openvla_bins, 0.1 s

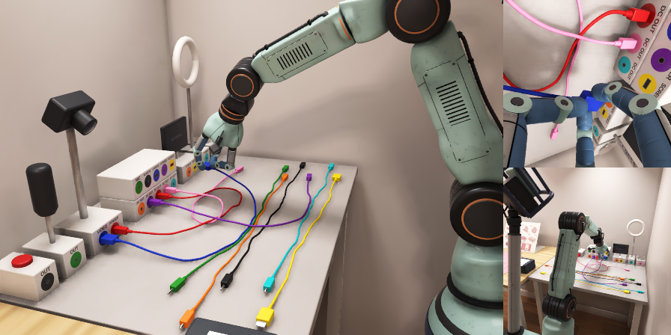R -102 -8 1069, -37 71 60, -68 -65 35, 12, tips 0 -8 132, 16 5 147, -16 5 147. Base. Camera 446, -2 -94 -35

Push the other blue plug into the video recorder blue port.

123 128 120 127 115 123 0 128 128 128 128 128 128 128 128 128 128 128 128
